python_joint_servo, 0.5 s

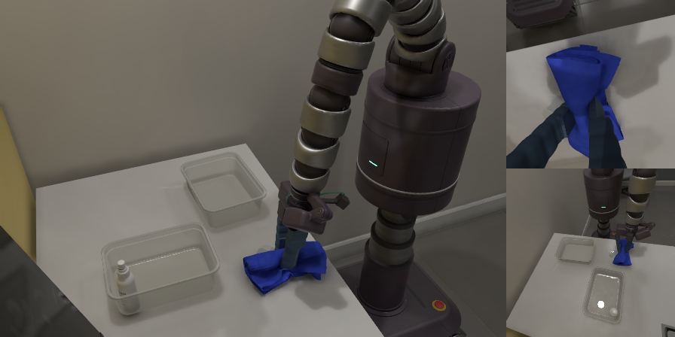R joints -26 18 -6 27 6 3 31, 494 226 32, 17 0 -99, 4 100 0, 22. Torso joints 229. Camera 836 926 835, -29 -77 -57, -93 36 -2
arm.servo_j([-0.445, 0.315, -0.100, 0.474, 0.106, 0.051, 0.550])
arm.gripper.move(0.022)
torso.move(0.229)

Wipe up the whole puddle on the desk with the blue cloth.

arm.servo_j([-0.377, 0.307, -0.075, 0.501, 0.044, 0.023, 0.495])
arm.gripper.move(0.000)
